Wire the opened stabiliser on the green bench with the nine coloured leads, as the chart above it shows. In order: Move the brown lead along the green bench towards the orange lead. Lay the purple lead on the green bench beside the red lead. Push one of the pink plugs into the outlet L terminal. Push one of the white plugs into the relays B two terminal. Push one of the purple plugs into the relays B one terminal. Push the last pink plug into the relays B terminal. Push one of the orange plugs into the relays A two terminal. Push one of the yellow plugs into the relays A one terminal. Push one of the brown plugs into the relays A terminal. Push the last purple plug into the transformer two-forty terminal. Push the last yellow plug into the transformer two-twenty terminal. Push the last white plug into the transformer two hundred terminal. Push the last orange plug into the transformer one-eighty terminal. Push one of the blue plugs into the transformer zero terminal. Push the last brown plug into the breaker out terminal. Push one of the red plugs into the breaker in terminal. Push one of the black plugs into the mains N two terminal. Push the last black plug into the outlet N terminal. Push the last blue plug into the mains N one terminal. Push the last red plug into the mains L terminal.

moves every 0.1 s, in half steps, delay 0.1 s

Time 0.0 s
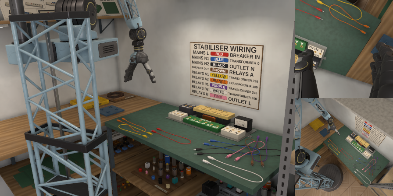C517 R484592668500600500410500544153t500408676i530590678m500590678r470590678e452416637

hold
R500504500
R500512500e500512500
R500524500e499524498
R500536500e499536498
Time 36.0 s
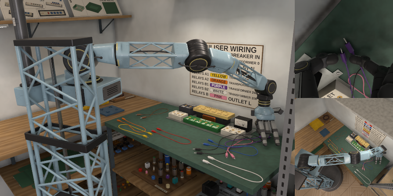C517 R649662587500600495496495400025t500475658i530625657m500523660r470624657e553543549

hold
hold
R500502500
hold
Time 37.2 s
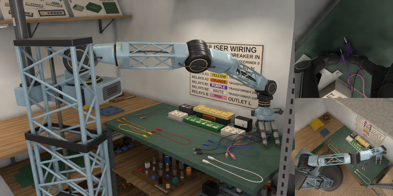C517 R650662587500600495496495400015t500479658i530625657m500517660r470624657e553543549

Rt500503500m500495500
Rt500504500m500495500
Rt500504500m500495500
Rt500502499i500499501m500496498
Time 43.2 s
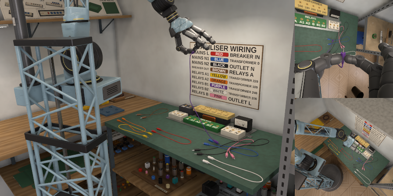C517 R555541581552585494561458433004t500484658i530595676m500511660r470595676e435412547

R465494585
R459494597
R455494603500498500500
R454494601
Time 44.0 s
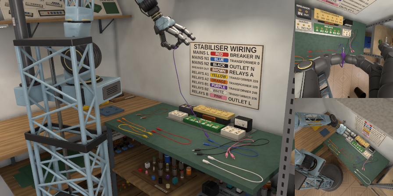C517 R537539618552585495562458434004t500484658i530595676m500511660r470595676e442413547

R444500598500494500500e574514504
R446504587500494500500
R460516540501494502500
R481526485501492502500
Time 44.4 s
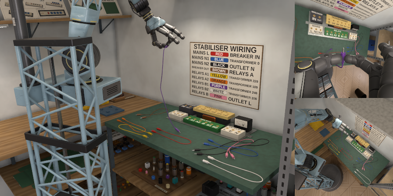C517 R525539637553585496564457437004t500484658i530595676m500511660r470595676e456416548

R504524436
R523520412
R537526404
R541534403500500503500
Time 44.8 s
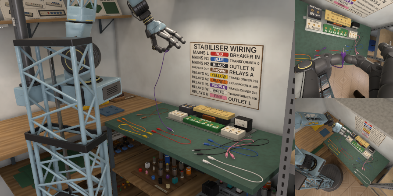C517 R527544624552585498567458438004t500484658i530595676m500511660r470595676e447414547

R539546407500494507500
R540558414501488512500
R538570421500482513500
R537576424498478514500
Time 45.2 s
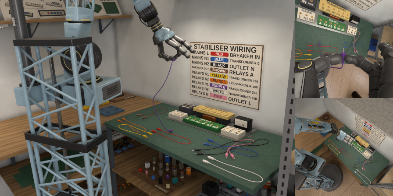C517 R537557603546589502574463444004t500484658i530595676m500511660r470595676e448414543

R535582428498474514500e600522436
R532584430500472513500e608532427
R528586435500474513500e608538430
R525586441497474512500
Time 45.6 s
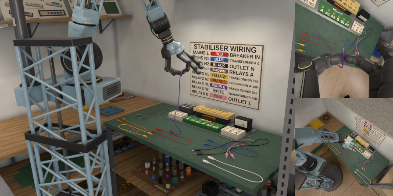C517 R543573591537592509586470458004t500484658i530595676m500511660r470595676e465418533

R521590446496474511500
R521594446496474511500
R518598448496474511500
R512598453496474508500
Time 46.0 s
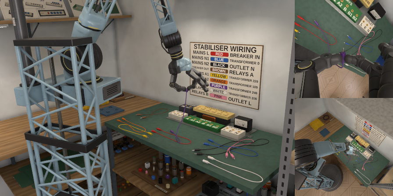C517 R548592579527596512594477477004t500484658i530595676m500511660r470595676e487429520

R506598458495474504500e584566468
R500600464498472501500e580570466
R496600468500472500500e577580456
R491598472500474500500e572582460
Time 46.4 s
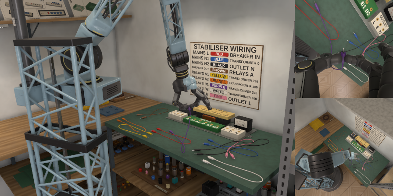C517 R549614571520597516598480497004t500484658i530595676m500511660r470595676e506444511

R483598481499474498500e570582469
R476600488499472498500e569588478
R466600496499476498500e567594482
R457598503500482500500e564596488
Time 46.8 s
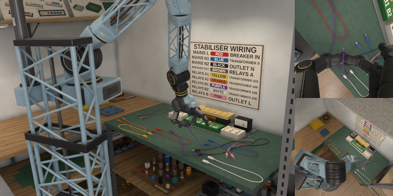C517 R545635567517597519597480516004t500484658i530595676m500511660r470595676e521462505

R447590513500488500500e560600487
R443578521499494498500
R447564523499498498500
R451550525
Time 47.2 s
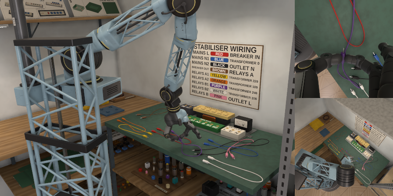C517 R534653570516597520595480524004t500484658i530595676m500511661r470595676e534482502

R460536523
R466526518
R479516511e511534494
hold
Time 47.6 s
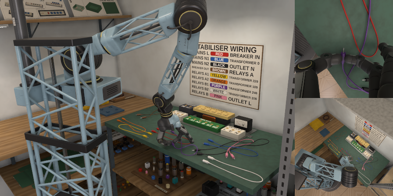C517 R526660574516597520595480524004t500484658i530595676m500511661r470595676e540497500

hold
hold
Rt500514491i500499501
Rt500507496m500488493
Rt500499500i500500499m500499500
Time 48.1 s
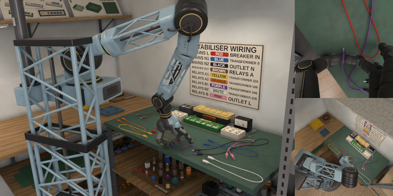C517 R526661574516597520595479524004t500484658i530595676m500511661r470595676e540499500

Ri500500499m500501500
Rt500499500
Rt500498500i500501500m500502500
Rm500502500
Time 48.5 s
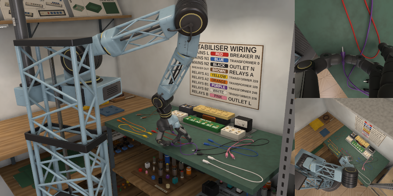C517 R526661574516597520595479524005t500483658i530595675m500512661r470595676e540499500

Rt500495500i500504499m500506500r500504498
Rt500492500i500514493m500509500r500516491
Rt500492500i500517491m500510500r500517491
Rt500495500i500516490r500516490
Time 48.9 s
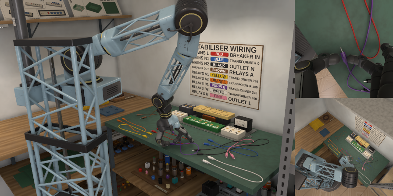C517 R526661574516597520595479524018t500478658i530604672m500518661r470604672e540499500

Ri500515489m500503499r500515489
Ri500512491r500511491
Rr500509493
Ri500504496
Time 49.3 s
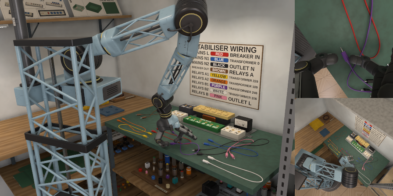C517 R526661574516597520595479524026t500474658i530622659m500523660r470621660e540499500

Rt500501500
hold
hold
hold
R502478499
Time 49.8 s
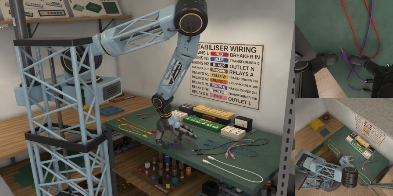C517 R526661574516597520595479524025t500475658i530624657m500523660r470625657e540499500

R505446496
R518418491497504500500e458402504
R535404483492508499500e446398489
R551410474486514501500e444396505
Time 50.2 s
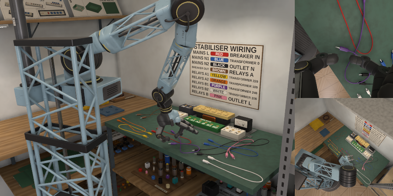C517 R528651574516597519595479523025t500475658i530624657m500523660r470624657e536487501

R563428467484522502500e452394549
R570444466481526502500e462400582
R578458463481526502500e471420588
R581470461481524502500e483448573
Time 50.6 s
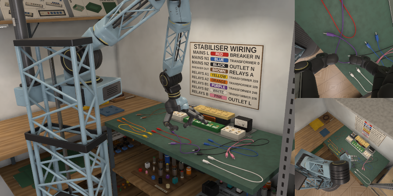C517 R542634566518598504598482509025t500475658i530624657m500523660r470624657e524462512

R579484462482522503500e496476551
R575494463484520505500e508498530
R587504456481522505500e520522513
R604514445478528504500e535544503
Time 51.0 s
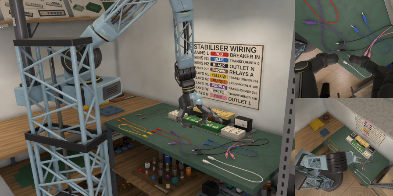C517 R556631559515599492599485497025t500475658i530624657m500523660r470624657e524459518

R610530443476532508500
R607542446476532508500
R595556453480526507500
R578566460484518505500
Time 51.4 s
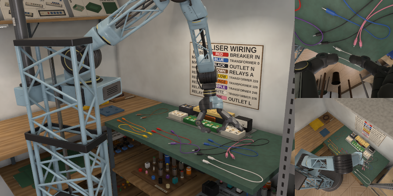C517 R578636548506597475597488478025t500475658i530624657m500523660r470624657e533472518

R549566472
R527558486496502498500
R510534493498500497500
hold
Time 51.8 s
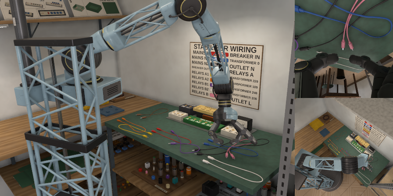C517 R589649542500595468595490470025t500475658i530624657m500523660r470624657e541488519

hold
hold
R494512482
R489526463
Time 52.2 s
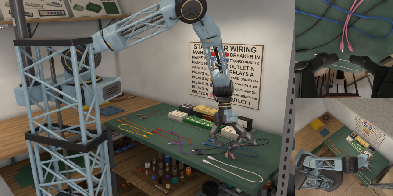C517 R589651541501594467595489470025t500475658i530624657m500523660r470624657e542489520

R485532454
R487530457500498500500
R491530475
R495530491
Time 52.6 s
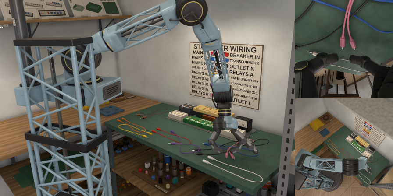C517 R587657532501594467595489471025t500475658i530624657m500523660r470624657e543492516

R500522500
R501512502
R504506512
R507504525
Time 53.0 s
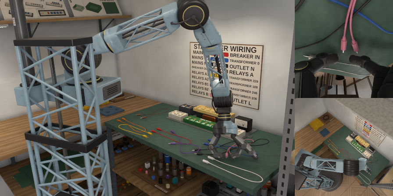C517 R587661532501594467595489471025t500475658i530624657m500523660r470624657e544495517

R510502535
R510502535
R510500533
R509502528m500501501
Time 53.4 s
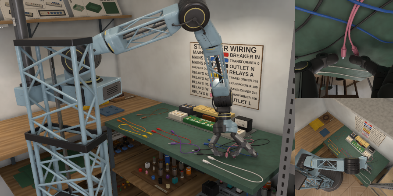C517 R589662539501594467595489471024t500475658i530624657m500522659r470624657e545497521

R507502520
R505502509
Rm500501501
hold
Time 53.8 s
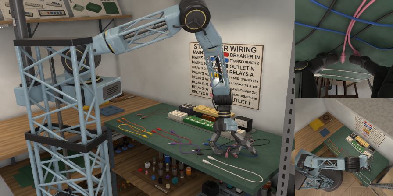C517 R590662542501594467595489471025t500475658i530624657m500523660r470624657e546498523

hold
hold
Rt500503500m500498501
Rt500505500m500496501
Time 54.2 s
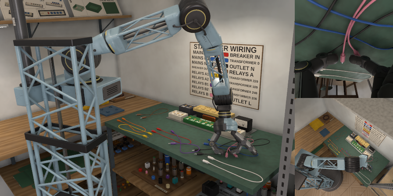C517 R590662542501594467595488471025t500475658i530624657m500523660r470624657e546498523

Rm500495501
Rt500504500m500495500
Rt500503500m500495500
Rt500503500m500495500
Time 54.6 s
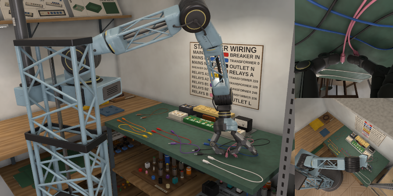C517 R590662542501594467595488471014t500480658i530624657m500517660r470624657e546498523

Rt500504499m500495500
Rt500504499m500495500
Rt500504499m500495500
Rt500500499m500499500
